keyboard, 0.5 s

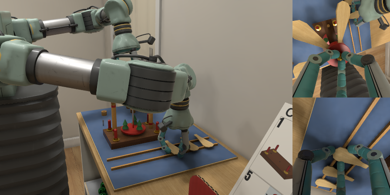R 99 422 706, 0 100 0, -39 0 92, 33, tips 0 -23 145, 22 11 146, -23 12 146. L -48 214 828, 18 96 -23, 59 -29 -75, 8, tips 0 9 145, 11 -6 146, -12 -6 146. Base. Camera 447, 0 32 95, 100 0 0

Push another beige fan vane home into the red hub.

R> a18 r68 s4 i1 q2 l6 x14 L> x8 index 1 1 1
